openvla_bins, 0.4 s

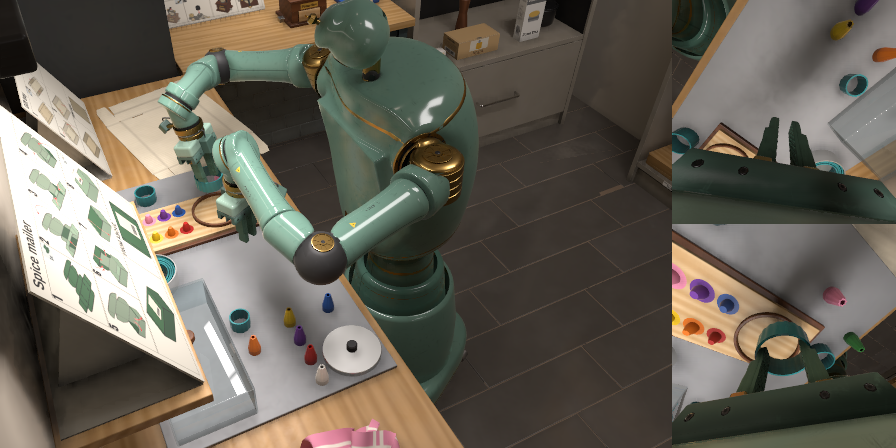R -313 -118 1598, 21 76 61, 31 -64 70, 41. L -189 19 1390, 1 74 67, -55 56 -62, 15. Base. Camera 1084, 0 -74 -67

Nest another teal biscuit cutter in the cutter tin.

112 159 94 128 172 168 100 128 128 128 128 128 128 36 128 128 128
